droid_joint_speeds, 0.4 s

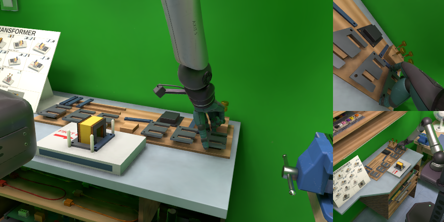R joints 34 61 11 90 -3 -7 -35, 606 -241 28, 0 -24 -97, 100 4 -1, 92, tips 13 3 125, 21 112 122, 3 109 125, -10 40 66, -21 39 59. Torso joints 826. Base. Camera -103 -341 361, 89 29 -34, 33 -94 6

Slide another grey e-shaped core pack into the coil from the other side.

[-0.75, -0.34, -0.76, 0.24, 0.70, 0.08, 0.42, 0.20, 0.000, 0.000, 0.000, 0.000, 0.000, 0.000, 0.000, 0.000, 0.000, 0.000, 0.000, 0.000, 0.000, 0.000, 0.000, 0.000, 0.000, 0.000, 0.000]
